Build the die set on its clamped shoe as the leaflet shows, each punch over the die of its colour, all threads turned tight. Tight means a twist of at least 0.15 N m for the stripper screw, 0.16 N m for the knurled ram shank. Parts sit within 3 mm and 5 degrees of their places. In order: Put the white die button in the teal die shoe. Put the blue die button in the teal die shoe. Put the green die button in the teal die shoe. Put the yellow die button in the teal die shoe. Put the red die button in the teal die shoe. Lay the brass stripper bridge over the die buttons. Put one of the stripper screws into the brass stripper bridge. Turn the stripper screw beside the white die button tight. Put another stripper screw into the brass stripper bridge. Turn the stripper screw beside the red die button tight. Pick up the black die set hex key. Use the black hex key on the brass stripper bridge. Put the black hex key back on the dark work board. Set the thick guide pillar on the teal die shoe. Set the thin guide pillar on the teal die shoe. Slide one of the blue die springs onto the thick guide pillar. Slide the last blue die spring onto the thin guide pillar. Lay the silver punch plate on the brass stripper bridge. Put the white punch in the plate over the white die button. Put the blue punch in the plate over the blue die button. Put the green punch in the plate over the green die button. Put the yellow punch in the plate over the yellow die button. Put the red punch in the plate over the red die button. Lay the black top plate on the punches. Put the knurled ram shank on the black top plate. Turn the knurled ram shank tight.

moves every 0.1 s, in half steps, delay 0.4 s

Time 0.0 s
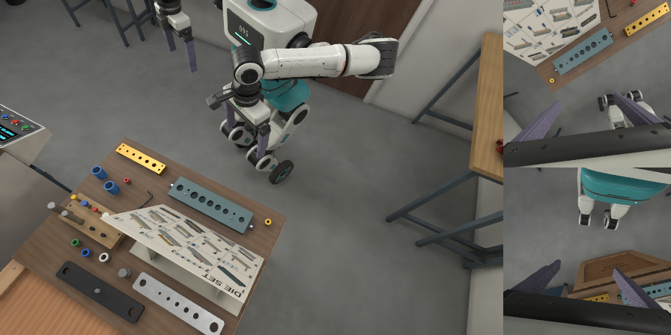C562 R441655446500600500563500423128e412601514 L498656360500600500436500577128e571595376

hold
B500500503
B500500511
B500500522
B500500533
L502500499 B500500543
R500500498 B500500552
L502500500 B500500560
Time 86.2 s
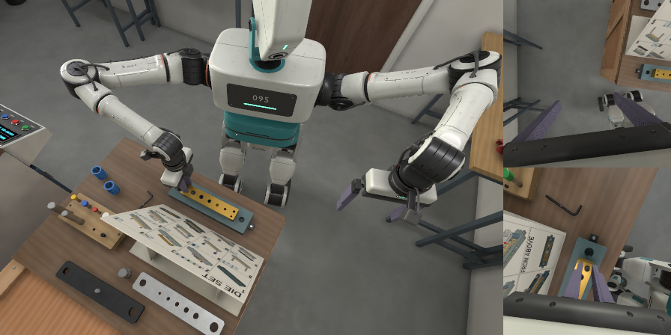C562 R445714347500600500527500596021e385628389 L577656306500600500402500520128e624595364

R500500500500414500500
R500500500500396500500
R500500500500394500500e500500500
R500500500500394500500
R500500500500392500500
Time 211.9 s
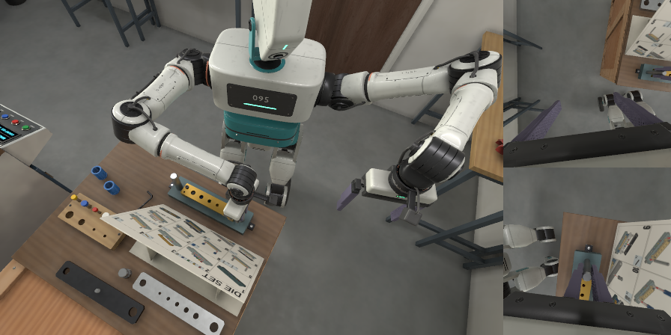C562 R496707319500600500454500411019e429624350 L577656306500600500402500520128e624595364

hold
hold
hold
hold
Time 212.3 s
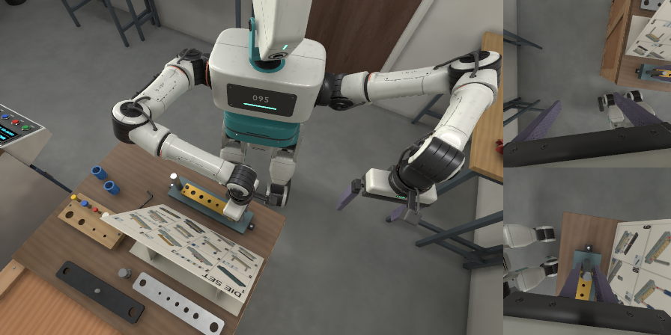C562 R495707319500600500454499411029e429624350 L577656306500600500402500520128e624595364

hold
hold
R502478500
R500456500
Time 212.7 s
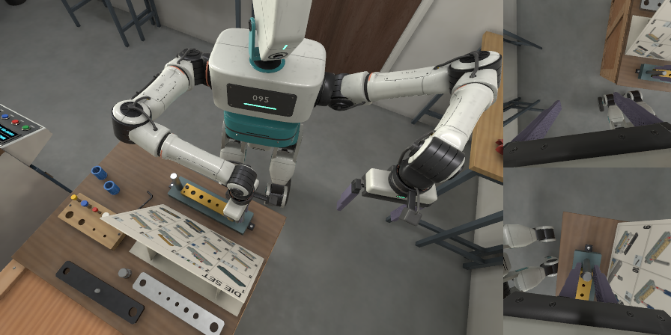C562 R495707319500600500454499411029e429624350 L577656306500600500402500520128e624595364

R500444500
R496446501
R471464501
R442484502500500500524
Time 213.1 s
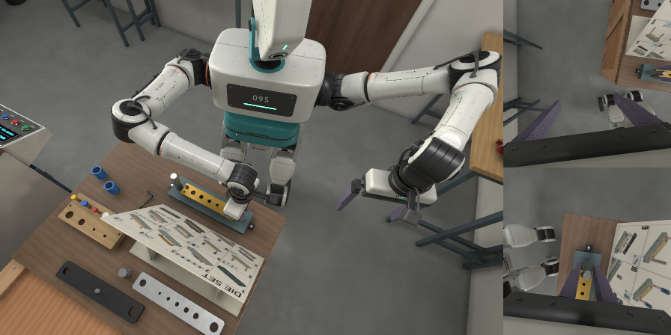C562 R496704319500600500454499411029e429624351 L577656306500600500402500520128e624595364

R416496506
R401500509e424498543
R398502512
R398502514
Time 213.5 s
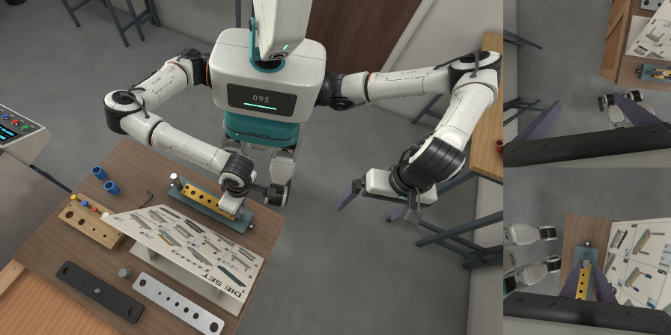C562 R491695320500600499454499411029e426619353 L577656306500600500402500520128e624595364

R397506516
R399506517
R401506519
R400506523502500500500e445512567
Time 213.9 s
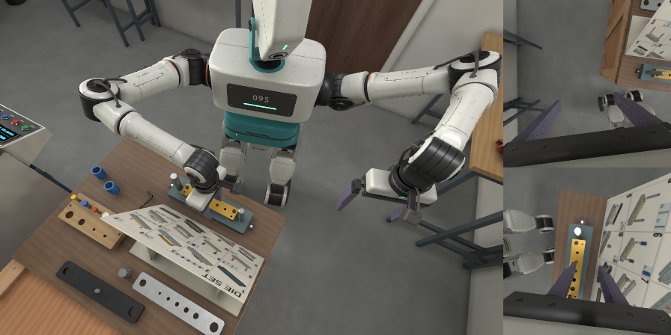C562 R470695322500600499454499411053e410619362 L577656306500600500402500520128e624595364

R399506525e450512570
R399506525e453518573
R401508527e460522571
R402510530e466520570
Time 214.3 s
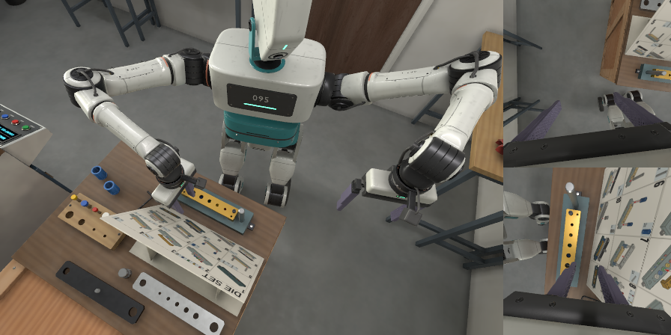C562 R448696326500600499454499411053e394623376 L577656306500600500402500520128e624595364

R402510532
R403510534
R405510536
R406510539
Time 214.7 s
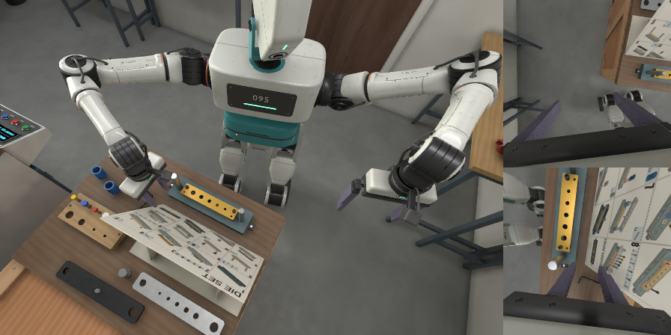C562 R425697332501600500454500411053e384627392 L577656306500600500402500520128e624595364

R406512541
R406514541
R407514543
R409514546
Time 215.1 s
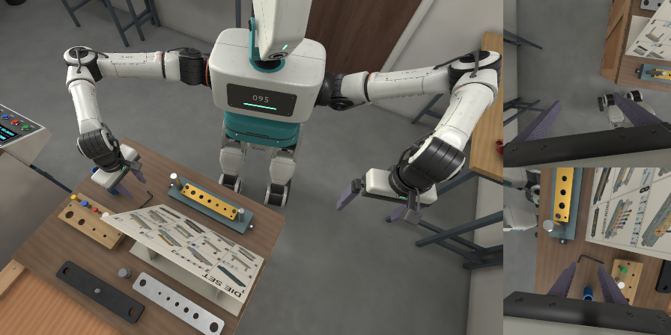C562 R404700340501600500454500411053e378633409 L577656306500600500402500520128e624595364

R412518549
R412520549
R416524549
R423528547
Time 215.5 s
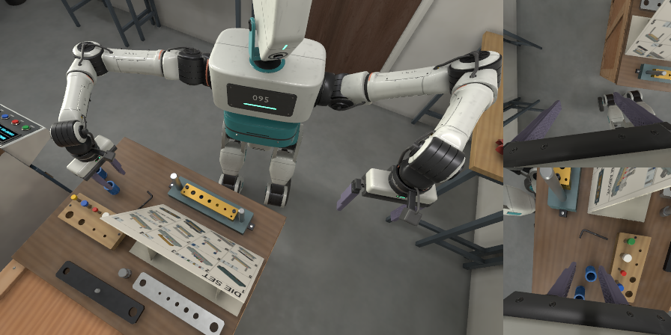C562 R384703350500600500454500411053e377638423 L577656306500600500402500520128e624595364

R442528535
R464526522
R485518511
hold
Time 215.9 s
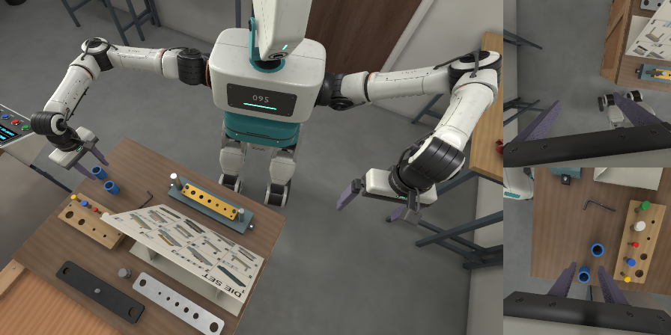C562 R365708361501600500454500411053e377643434 L577656306500600500402500520128e624595364

R500500500
hold
R500502500
R500522500
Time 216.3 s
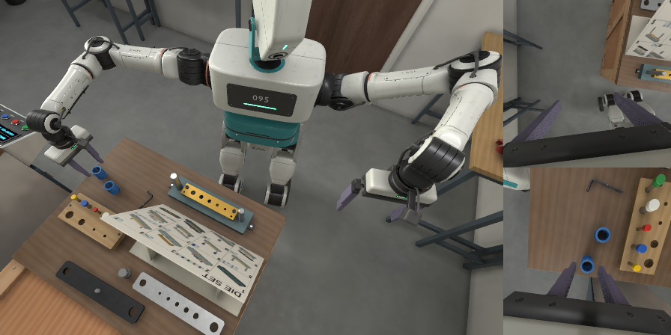C562 R358712365500600500454500411053e378644437 L577656306500600500402500520128e624595364

R500542500
R500548498
R500544500
R500526500
hold
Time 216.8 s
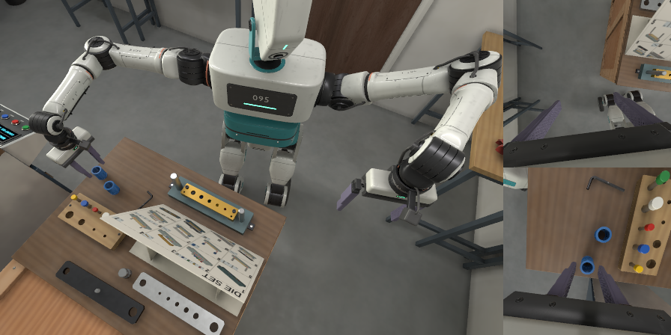C562 R358715365500600500454500411053e378644437 L577656306500600500402500520128e624595364

hold
R500498500500500500460
R500500500500500500460
R500500500500500500460
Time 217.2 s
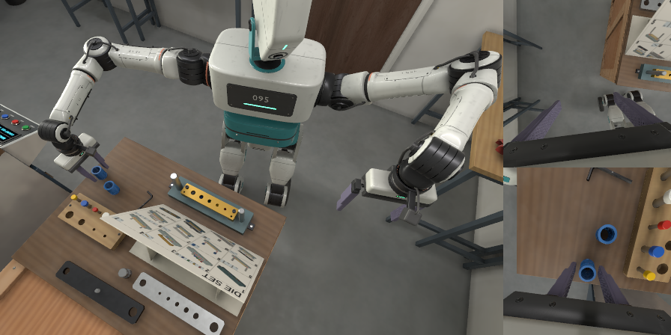C562 R358723365500600500454500411053e378644436 L577656306500600500402500520128e624595364

hold
hold
R500500500500500500464
hold
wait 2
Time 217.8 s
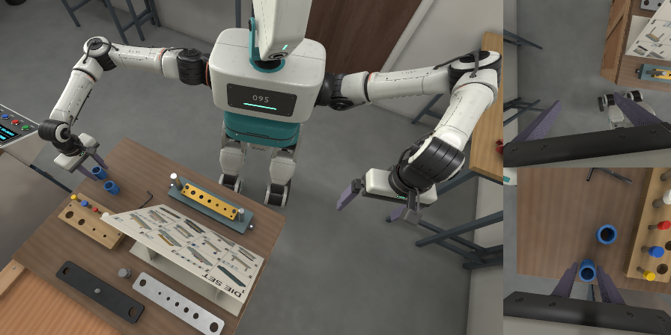C562 R358723365500600500454500411036e378644436 L577656306500600500402500520128e624595364

hold
R502478499
R508456494
R523438481
R543430469
R557432462
R567440463
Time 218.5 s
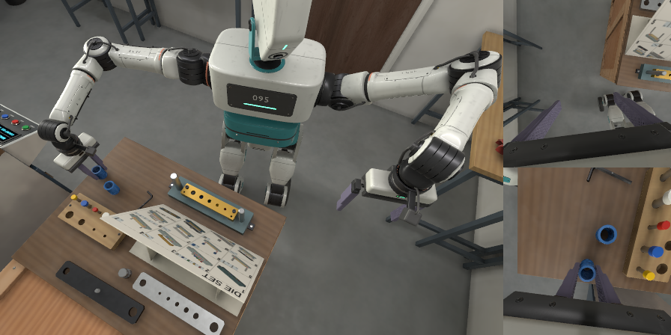C562 R358721365500600500454500411036e378644437 L577656306500600500402500520128e624595364

R577448463
R582454467
R587460472
R590466477
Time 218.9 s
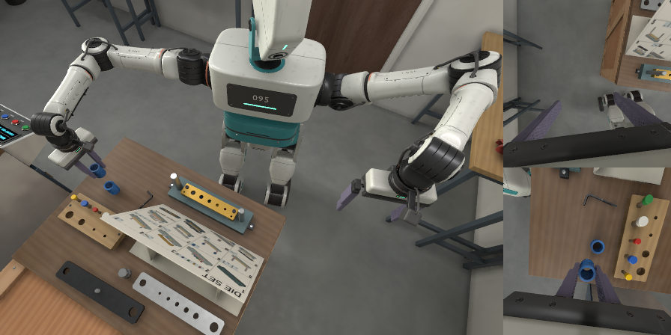C562 R366707359500600500454500411036e377643433 L577656306500600500402500520128e624595364

R591468481
R594472488e503478464
R596476493
R596478495
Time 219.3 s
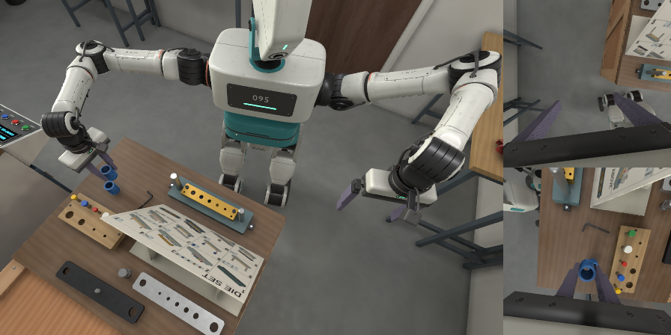C562 R384697351499600500454500411036e377640425 L577656306500600500402500520128e623595364

R597482499
R598484503
R595490507
R591498508e514474452
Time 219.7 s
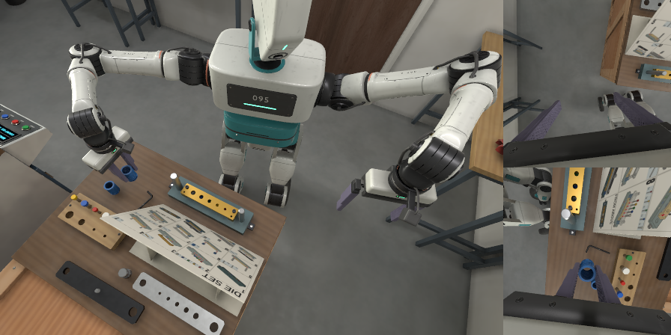C562 R405690348499600500454500411036e377635417 L577656306500600500402500520128e623595364

R568506506
R544512507
R520510503
hold
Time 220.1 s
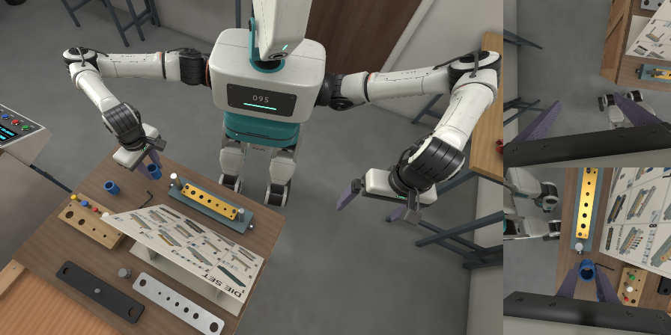C562 R426687349499600500454500411036e379631406 L577656306500600500402500520128e623595364

R500500500
hold
hold
R500506500
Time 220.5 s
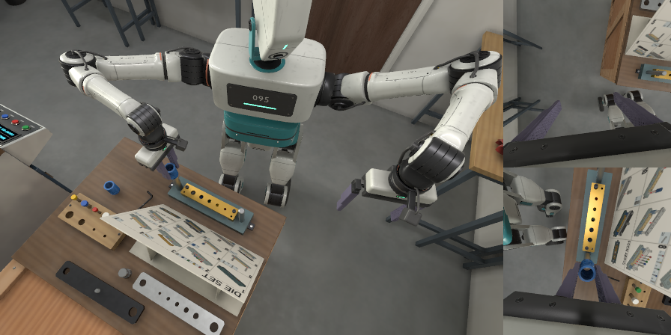C562 R437689350500600500454500411036e381628399 L577656306500600500402500520128e624595364

R500512500
R500518500
R500522500
R500536500
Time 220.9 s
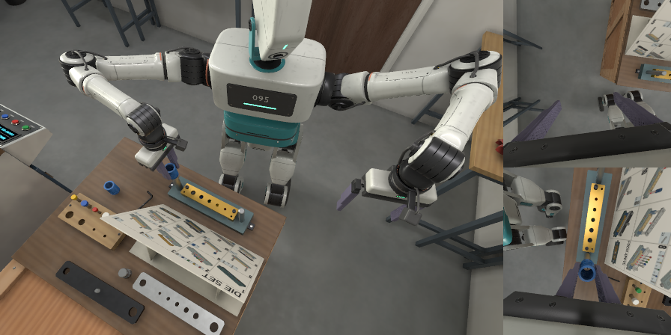C562 R437689350500600500454500411036e381628400 L577656306500600500402500520128e624595364

R500554500
R500566500
R500570500
R500564500
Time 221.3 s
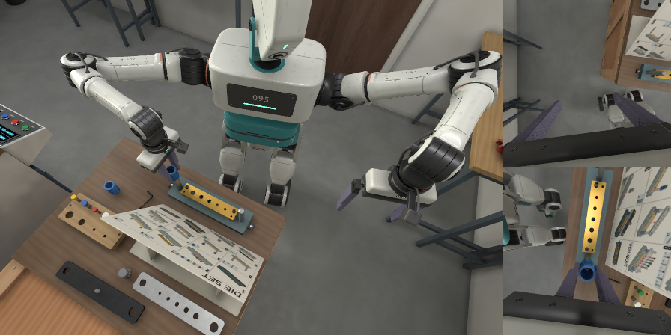C562 R437693350500600500454500411036e381630399 L577656306500600500402500520128e624595364

R500552500e501510496
R500538500
R500524498
R500512500
